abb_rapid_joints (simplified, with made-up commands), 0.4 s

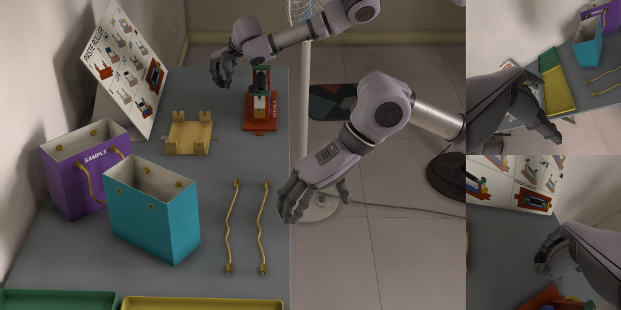R joints 1 23 66 -13 -50 70, 416 -554 72, 0 0 -100, 50 -87 0, 18, tips 15 30 124, 22 64 125, 5 61 125, -12 42 56, -28 39 52. L joints -12 18 131 12 -81 12, 400 320 287, 0 0 -100, -100 0 0, 96, tips 15 12 123, 26 -105 124, 5 -106 125, -16 -106 122, -40 -102 103. Torso joints 663. Base. Camera 697 1204 1041, -14 -81 -57, -98 19 -3
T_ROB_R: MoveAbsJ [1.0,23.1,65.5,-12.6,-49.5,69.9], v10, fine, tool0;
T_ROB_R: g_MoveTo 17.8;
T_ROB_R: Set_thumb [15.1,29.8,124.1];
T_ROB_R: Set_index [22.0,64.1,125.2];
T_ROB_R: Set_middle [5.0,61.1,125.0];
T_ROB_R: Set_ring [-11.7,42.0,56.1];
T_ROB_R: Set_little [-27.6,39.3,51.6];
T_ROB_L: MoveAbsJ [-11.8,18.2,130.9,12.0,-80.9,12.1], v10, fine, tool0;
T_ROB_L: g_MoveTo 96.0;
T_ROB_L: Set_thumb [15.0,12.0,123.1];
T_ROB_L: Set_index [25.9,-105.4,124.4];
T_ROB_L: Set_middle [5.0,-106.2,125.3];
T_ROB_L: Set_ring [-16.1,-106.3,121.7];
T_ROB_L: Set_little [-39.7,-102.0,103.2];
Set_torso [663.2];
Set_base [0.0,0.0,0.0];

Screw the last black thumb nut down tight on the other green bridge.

T_ROB_R: MoveAbsJ [-6.2,30.0,86.0,-4.3,-62.7,67.7], v300, fine, tool0;
T_ROB_R: g_MoveTo 3.4;
T_ROB_R: Set_thumb [17.1,49.5,118.0];
T_ROB_R: Set_index [21.0,54.4,122.3];
T_ROB_R: Set_middle [5.0,51.5,121.0];
T_ROB_R: Set_ring [-11.5,41.8,56.3];
T_ROB_R: Set_little [-27.5,40.0,50.9];
T_ROB_L: MoveAbsJ [-11.9,18.1,130.9,11.9,-80.9,12.1], v10, fine, tool0;
Set_base [0.0,0.1,0.0];
